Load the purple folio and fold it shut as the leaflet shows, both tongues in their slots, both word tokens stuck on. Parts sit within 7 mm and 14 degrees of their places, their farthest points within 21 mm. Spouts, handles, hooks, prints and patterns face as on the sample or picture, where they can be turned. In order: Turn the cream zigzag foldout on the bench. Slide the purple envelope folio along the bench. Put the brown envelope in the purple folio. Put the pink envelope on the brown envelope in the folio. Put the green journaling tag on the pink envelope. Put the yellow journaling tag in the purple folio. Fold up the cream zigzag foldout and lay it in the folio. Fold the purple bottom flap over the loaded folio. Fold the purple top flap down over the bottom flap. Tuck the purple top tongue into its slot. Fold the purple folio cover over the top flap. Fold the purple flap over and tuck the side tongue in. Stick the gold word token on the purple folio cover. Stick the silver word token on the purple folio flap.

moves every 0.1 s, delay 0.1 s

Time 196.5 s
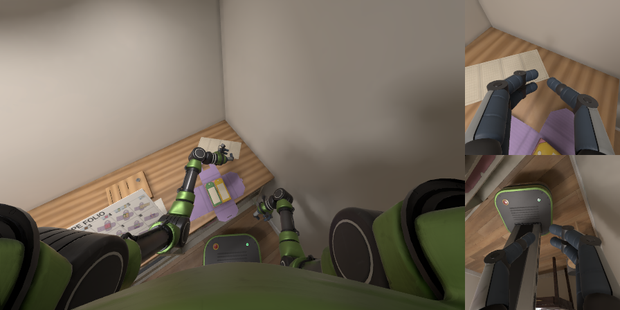C558 R546746296496597475600506507022t500480646i512519647m488519647e554653235 L495696383539563567587497452014t500516645i512485647m488485647e449650269

L495480531490474482500
L494479531491474481500
L493478532491475481500
L492477532492475481500
L490476533492475480500
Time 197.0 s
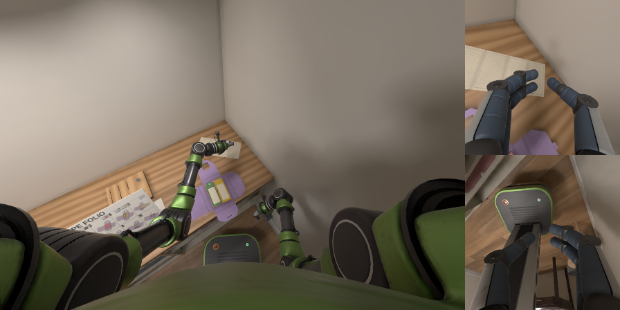C558 R546746296496597475600506507022t500480646i512519647m488519647e554653235 L493687397530564571594466490014t500516645i512485647m488485647e450648274

L489473533493475480500
L487472533495475479500
L487470532496475480500
L487472528497477482500
L488475523498481484500
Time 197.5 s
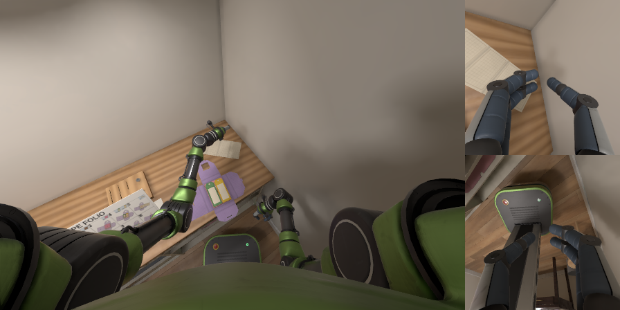C558 R546746296496597475600506507022t500480646i512519647m488519647e554653235 L487676412522563575575440528014t500516645i512485647m488485647e451646280

L492484514499487490500
L496492506
hold
hold
hold
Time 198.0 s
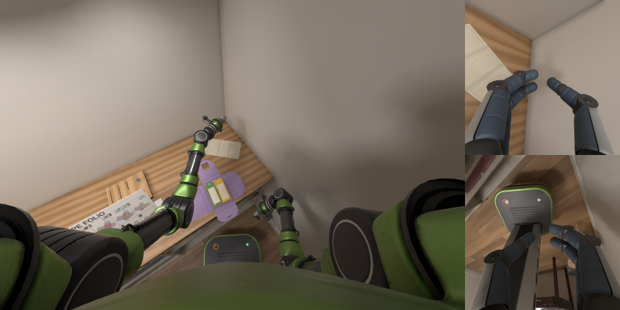C558 R546746296496597475600506507022t500480646i512519647m488519647e554653235 L485670417518562577563433539014t500516645i512485647m488485647e452645282

hold
R500503499e500504502 L500502499e500503501
R500508499e500509502 L499508499e500509501
R500515499e500517502 L499515499e500516501
R500522500e500522502 L499522499e500521501
R500528500e501525504 L500528499e500524501
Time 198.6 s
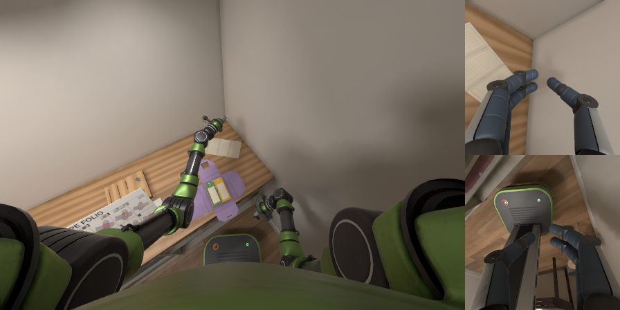C558 R546746296496597475600506507022t500480646i512519647m488519647e554653235 L485671417518562577563433539014t500516645i512485647m488485647e452645282

R500530499e501526504 L500530499e500525501
R500528499e500526503 L500528499e500525501
R500526499e500526502 L500525499e500525501
R500525499e500526502 L500524499e500525501
R500524499e500526501 L500523499e500525501
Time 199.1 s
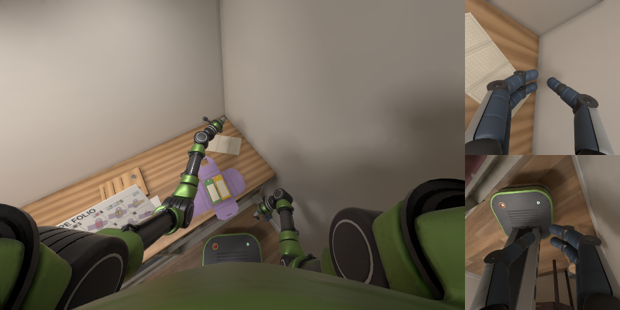C558 R546747296495597475600506507022t500480646i512519647m488519647e554653236 L485672417518561577563433539014t500516645i512485647m488485647e452645282

R500524499e500526501 L500523499e500525501
R500524499e500526501 L500524499e500525501
R500525499e500526501 L499524499e500525501
R500524499e500526501 L499524499e500525501
R500525499e500526502 L499524499e500525501
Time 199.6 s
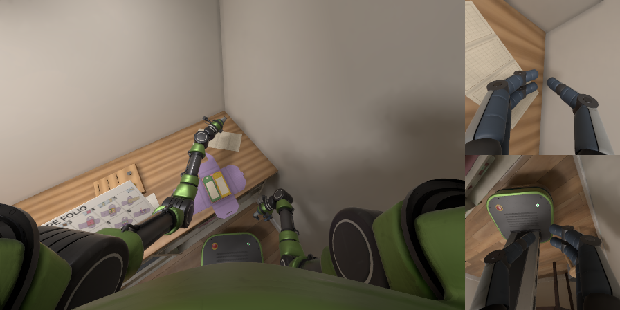C558 R546747296496597475600506507022t500480646i512519647m488519647e554653236 L485672417518561577563433539014t500516645i512485647m488485647e452645282

R499525499e500526502 L500524499e500525501
R499525500e500526502 L500524499e500525501
R500524500e500526501 L500524499e500525501
R500522500e500526500 L500522499e500525501
R500517499e500524498 L500517499e500524501
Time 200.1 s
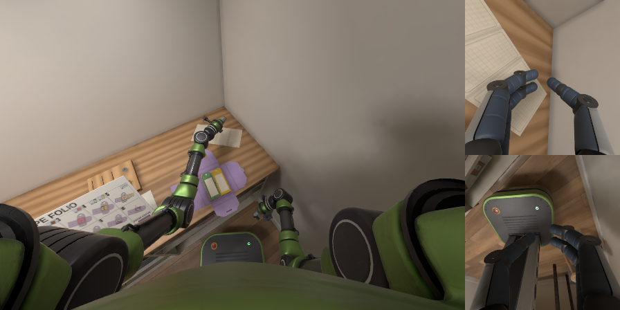C558 R546747296496597475600506507022t500480646i512519647m488519647e554653236 L485672417518561577563433539014t500516645i512485647m488485647e452645282

R500510499e500516498 L500510499e500516501
hold
R500501499
hold
hold
hold
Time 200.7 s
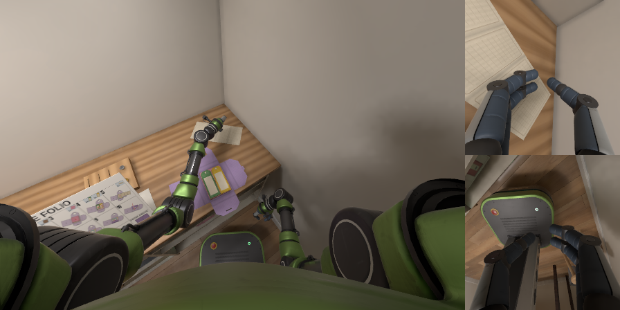C558 R546746296496597475600506507022t500480646i512519647m488519647e554653235 L485670417518561577563433539014t500516645i512485647m488485647e452645282

R503489503506494497500 L499506500496498493500
R505477507512489493500 L499514500492495486500
R508464512517484490500 L498520500489492481500
R508457515520481488500 L498522500487490479500
R509452519521480488500 L498521500488490479500
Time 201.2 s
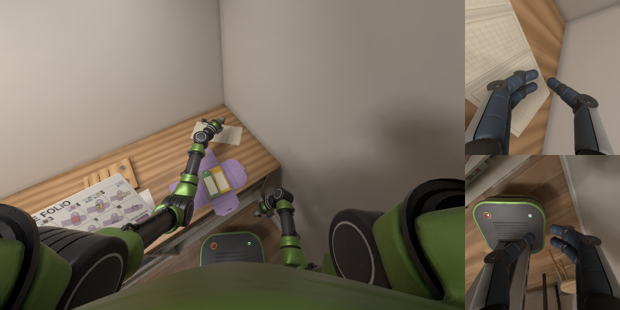C558 R549735300508599493597494523022t500480646i512519647m488519647e554651226 L485677418525566571545427551014t500516645i512485647m488485647e452644284

R508448522521479488500 L498518500489492482500
R507445526520478488500 L499512500493495488500
R505443528520478487500
R503442530519477487500 L500501499
R500442533518477488500
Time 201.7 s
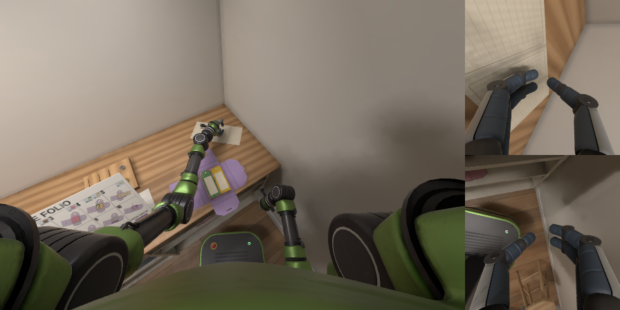C558 R552714311522594526583468545022t500480646i512519647m488519647e557649219 L484682418532568566528427562014t500516645i512485647m488485647e451643285

R498444535517476488500
R496447538516475487500
R493451541515475487500
R490455543514474487500
R486461546513474486500
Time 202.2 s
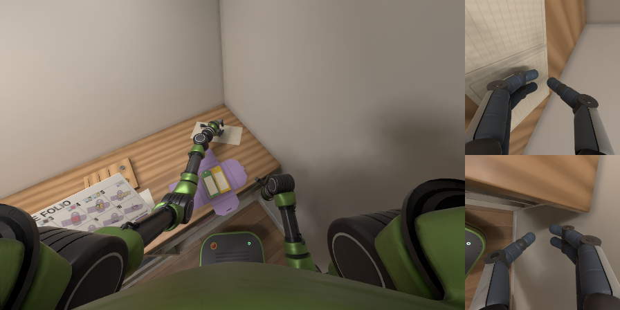C558 R550688330522578559551440561022t500480646i512519647m488519647e560650225 L484682418531568566529427562014t500516645i512485647m488485647e451643285

R483467549511473486500
R480473552510473486500
R479478554508472486500
R476483556507472485500
R474488557505472485500
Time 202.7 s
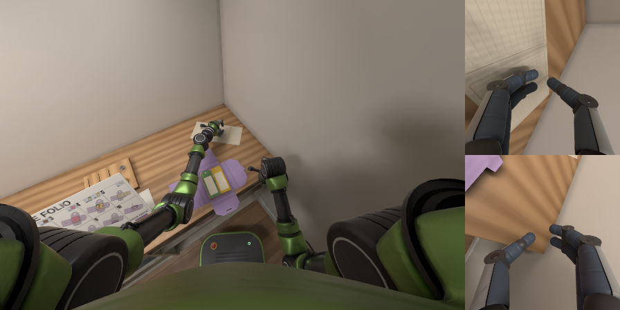C558 R541676354508565576509424564022t500480646i512519647m488519647e558654243 L484682418531568566529427562014t500516645i512485647m488485647e451643285

R473493558503472485500
R473496557502472485500
R473499556501472485500
R474501554500471485500
R475504552499471485500
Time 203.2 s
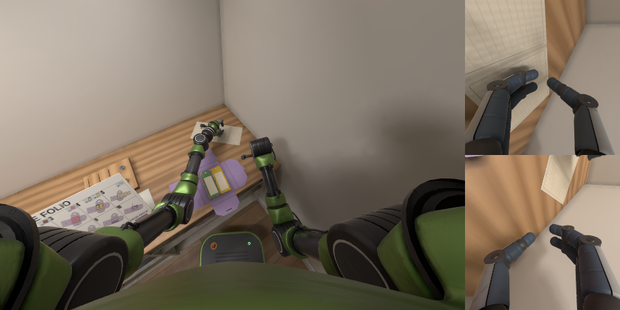C558 R529675379489563577465425556022t500480646i512519647m488519647e551652267 L484682418531568566529427562014t500516645i512485647m488485647e452643285

R477505550498472485500
R479507546497472485500
R481508543497472485500
R484510539496472485500
R486510536496473485500
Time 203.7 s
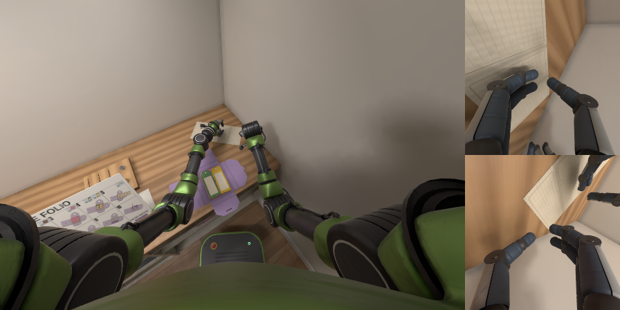C558 R519679400473571566429440535022t500480646i512519647m488519647e545645287 L484682418531568566529427562014t500516645i512485647m488485647e452644284

R489509530495476486500
R491508524496480488500
R494505516497486492500
R496503508499492496500
R499500503500496498500
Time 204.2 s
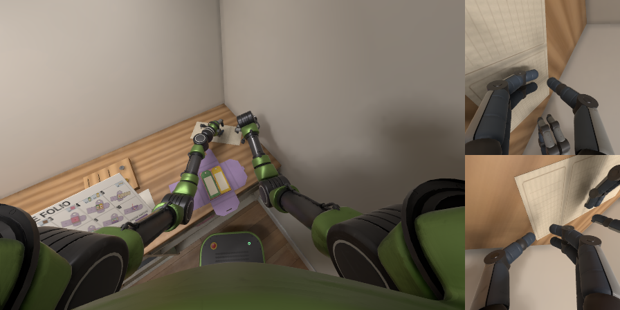C558 R515682410468579553413454516022t500480646i512519647m488519647e542637300 L485682417531568566529427562014t500516645i512485647m488485647e452644284

hold
hold
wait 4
R501499498
hold
hold
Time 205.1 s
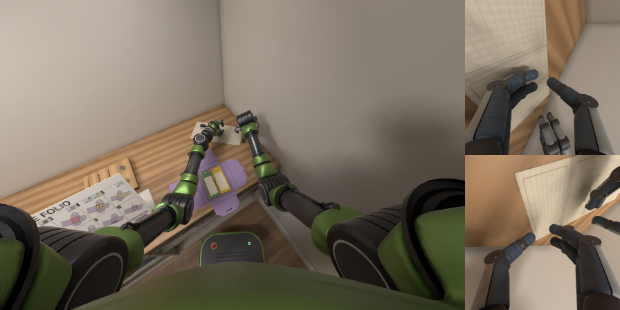C558 R516682410468579553412454515022t500480646i512519647m488519647e542637300 L484682417531568566529427562014t500516645i512485647m488485647e452644284

R500499499
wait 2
L500504499
R500500499 L500510499
R500505499 L500513498
R499510499 L500512498
R498514499 L500510498
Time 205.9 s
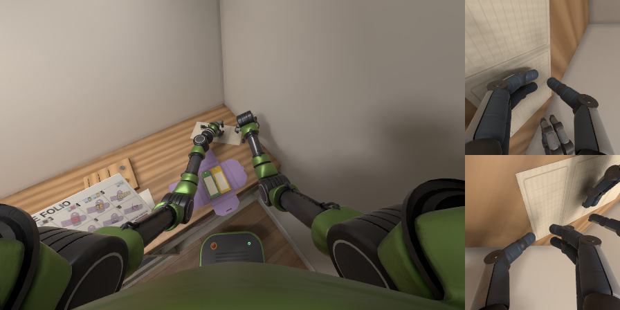C558 R516683410468579553412454515022t500480646i512519647m488519647e542637300 L484685418531568566529427561014t500516645i512485647m488485647e452643285

R498514499 L500508499
R497510499
R495505500
R494501501
R493500501
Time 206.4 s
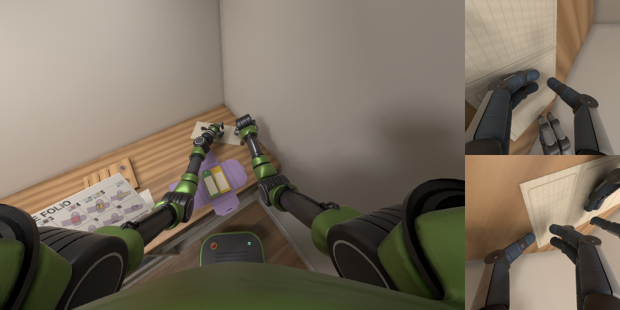C558 R514688411468579553412454515022t500480646i512519647m488519647e541637301 L484688418531568566529427561012t500516645i512487646m488487646e452643286

R493500501 Li500497501m500497501
R493499501
R493493501500500502500 Li500496501m500496501
R493486501500500504500t500502499
R493479501501500505500 Li500495502
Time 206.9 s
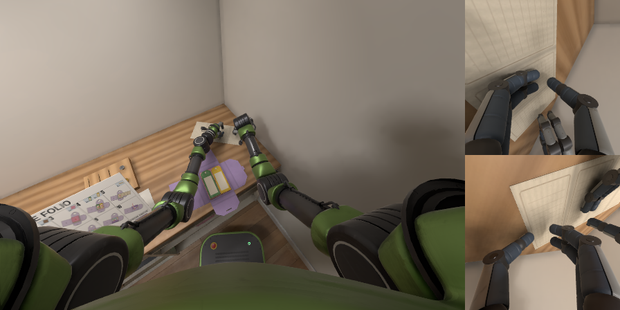C558 R512687411468579553412454515026t500476647i512519647m488519647e540636302 L484688418531568566529427562012t500516645i512487646m488487646e452643287

R492476501501500506500t500506498 Lm500495502
R489476501501500506500t500508498 Li500495502
R486477501501499507500t500509498
R484479502502499508500t500509498 Li500495501m500495501
R484481502502499510500t500507498
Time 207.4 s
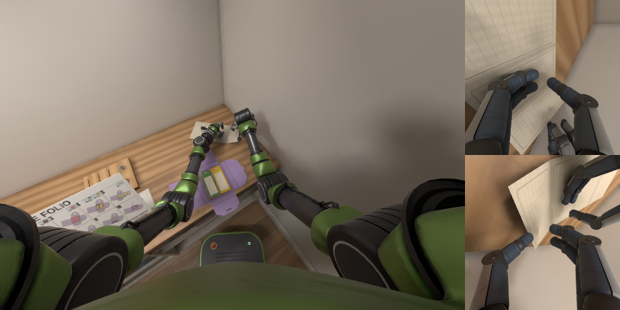C558 R508677412462575554416447514022t500480645i512519647m488519647e540636302 L484687418531568566529427562013t500516645i512486647m488486647e452643287

R483483502502500511500t500503500
R482486502502500512500t500500501
R480488503502500512500t500498501
R479491503502500512500t500497501 Li500494501m500494501
R479494503502500511500t500496501 L497495498
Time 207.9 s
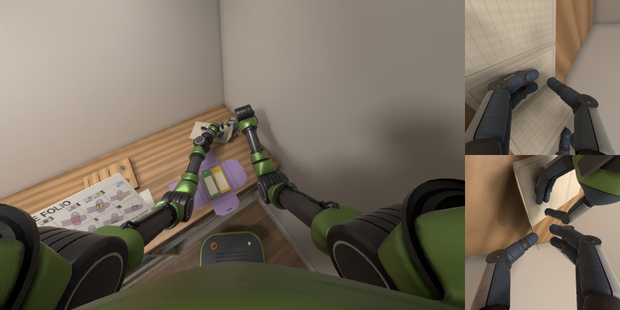C558 R500670413450566556426434512018t500484644i512519647m488519647e540635302 L484687418531568566529427562013t500516645i512486647m488486647e452643287

R479496503501500510500t500497501 L492488499
R480498502501500508500 L478482501
R482499502501500507500 L465480504i500501500m500501500
R490503500t500499500 L454484506i500503499m500503499
R499508499501500501500 L450489507i500504499m500504499
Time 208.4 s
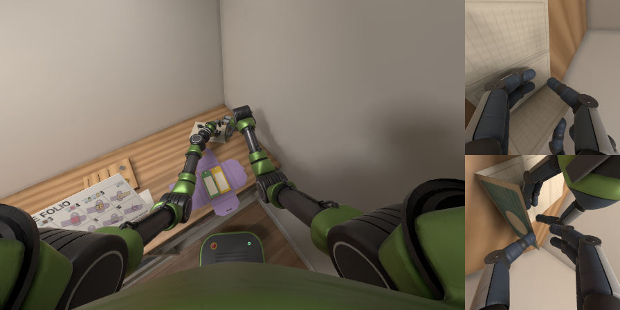C558 R491669414442558557436424511022t500481646i512519647m488519647e539635302 L476682419531568566529427562017t500516645i512481647m488481647e448643285

R506512498500500498500 L448495508
R508512498 L448499508
R506508498 L448501509
R503504498500500499500 L450503508
L458503506
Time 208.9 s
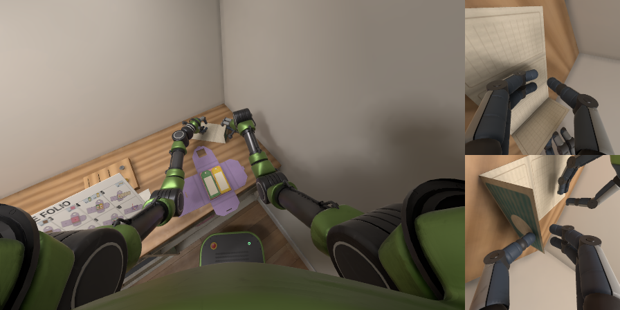C558 R493673414443559557435425512022t500480646i512519647m488519647e540636301 L456681422532568566529426561014t500516645i512484647m488484646e442641289

L468502504
L480501502
L490500501
hold
hold
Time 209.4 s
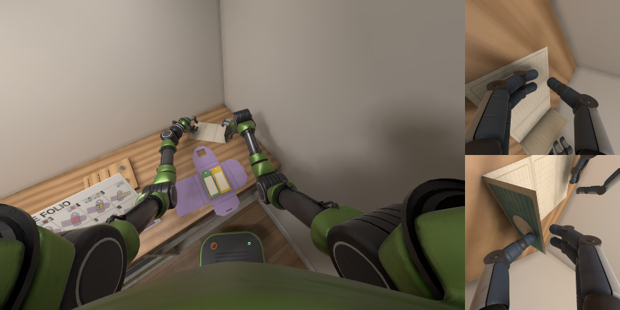C558 R493674414443559557434426512022t500480646i512519647m488519647e540636301 L442682425532568566529426561014t500516645i512485647m488485646e436638294

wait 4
L501498498
hold
hold
L501499499
hold
R501499499
R504500499500500497500 L499501499500499500500
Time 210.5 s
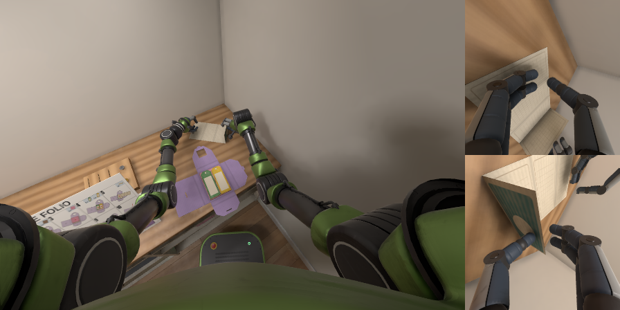C558 R493674414443559557434426512022t500480646i512519647m488519647e540636301 L442682425531568566529427562014t500516645i512485647m488485646e436638294

R508502498499499492500 L497505499
R512503497498499488500 L495509499
R513505496498499487500 L495510499
R513505497499499488500t500505500i500494500m500494500 L496510498
R513506497500498490500 L498509498
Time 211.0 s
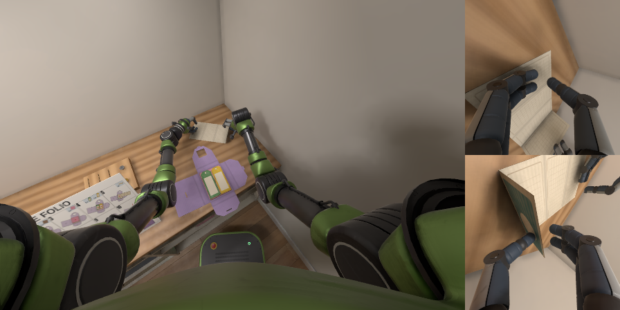C558 R497675413450566555426434512022t500480646i512519647m488519647e539635302 L441685425531568567528427562014t500516645i512485647m488485646e436637295

R512506497501497492500t500505500i500494500m500494500 L499507498
R512506497501497494500t500505500i500494500m500493500
R510505498501497496500t500505500i500494500m500493500
R506503499t500505500i500494500m500493499 Lm500498501
Rt500505500i500494500m500494499 Li500497501m500497501
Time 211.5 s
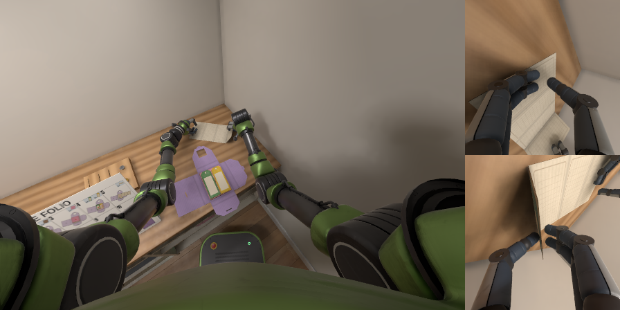C558 R502678413456572554418443508004t500488646i512510647m488509647e539636302 L440688425531568567528427562012t500516645i512487646m488487646e435636296

R501500499500500499500t500505500i500495500
Rt500502499i500498499m500498499 Li500496501
Rt500506496i500495497m500495497 Li500496502m500496502
R501494499500500502500t500511494i500491495m500491496 Li500495502
R503484499501500506500t500512494i500491495m500491496 Lm500495502
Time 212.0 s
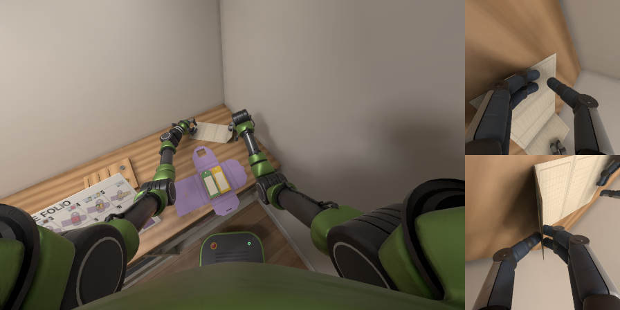C558 R502679412456572554417444508000t500491645i512506647m488506646e539636302 L440687425531568566528427562012t500516645i512487646m488487646e435636296

R504474499502500510500i500491496m500491496 Lm500496501
R503467499502500512500 L501502499i500495501m500496501
R499464500502500513500
R495464500502500513500
R490465501502500513500 Li500495501m500496501
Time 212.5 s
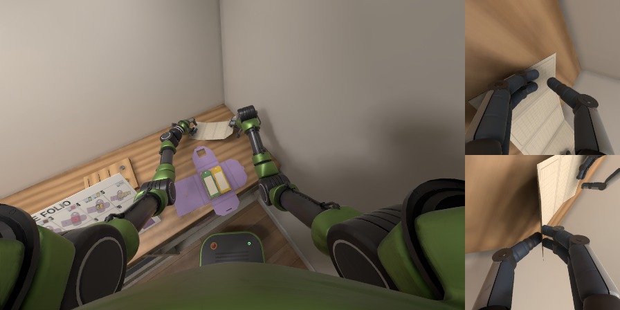C558 R503666413446563556427432506000t500492644i512506646m488505646e542637301 L440687425531568566528427562013t500516645i512486647m488486647e435636296

R486467502502500512500
R482469503502500511500
R478471503502500510500 Lm500495500
R474474504501500507500 Li500494501
R471479504
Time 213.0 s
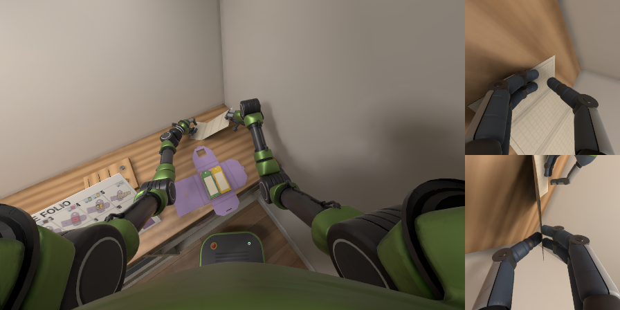C558 R495653414436552557440420505000t500492644i512505646m488505646e541635303 L440687425531568566528427562013t500516645i512485647m488486646e435636296

R467485504
R465490505 Li500496501
R464497505500500499500 L499499494m500494502
R465503505500500498500 L496493488
R469508504500500497500 L491488476
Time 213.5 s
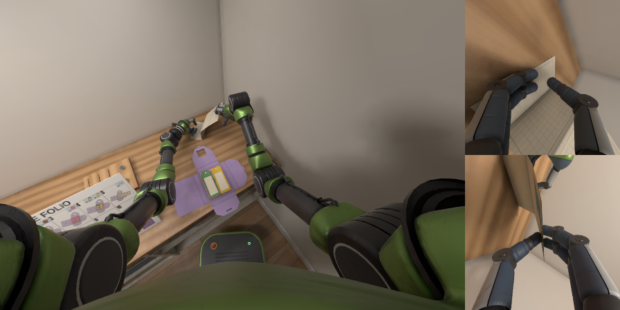C558 R482648416436551557441420505000t500492644i512505646m488505646e535631307 L440687425531568566528427562014t500516645i512484647m488485646e435636296

R476510502500500497500 L485485464i500501500m500497501
R484509501500500497500 L480484454i500503499m500503499
R489509500500500497500 L478484449m500504499
R492508500500500497500 L480486452i500502499m500504499
R493508500499500497500 L484489460
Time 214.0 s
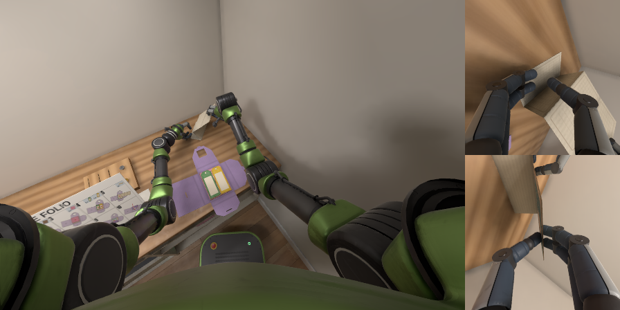C558 R471652417438554557437423505000t500492644i512505646m488505646e529626309 L432681407531568567528427562015t500516645i512484647m488483647e436647275

R493508500499500496500 L489492473i500501500
R493509500499500496500 L494496485
R493511501500500496500
R493513501500500496500
R493514500499500496500
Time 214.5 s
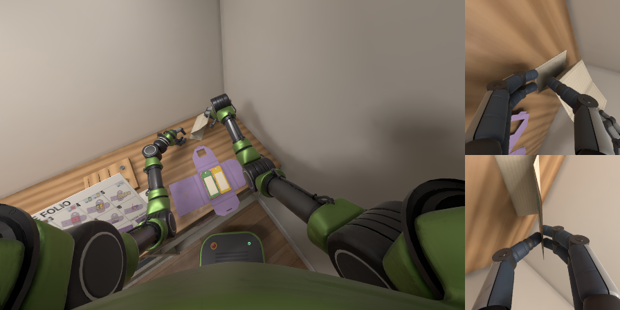C558 R468656418441558557433426506000t500492644i512505646m488505646e527624310 L428679398531568567528427562014t500516645i512485647m488485647e437649269

R493514499499500495500
R495511499
R497506500500500497500
R500503500
hold
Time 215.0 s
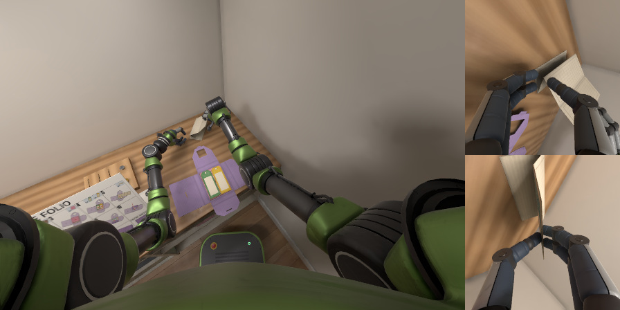C558 R465662418445562556428431506000t500492644i512505646m488505646e523621312 L428679398531568567528427562014t500516645i512485647m488485647e437649269

hold
R501499498
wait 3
R501499499
hold
hold
R502499499
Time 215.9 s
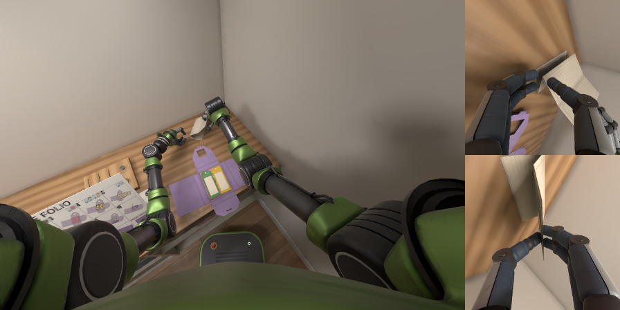C558 R465663418445562556428431506000t500492644i512505646m488505646e523621311 L428679398531568567528427562014t500516645i512485647m488485647e437649269

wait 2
R508488498500500501500
R515477497500500502500
R522466496500500503500
R526460495501500503500
R528456494501500504500
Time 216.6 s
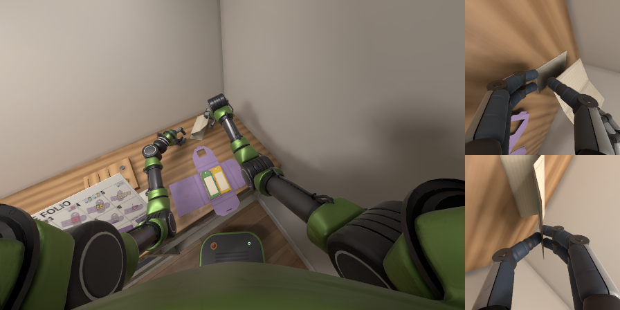C558 R470655418444561556430429506000t500492644i512505646m488505646e527624310 L428679398531568567528427562014t500516645i512485647m488485647e437649269

R531455494501500505500
R533454494501500507500
R535454494501500507500
R536453493501500507500
R536454496501500507500
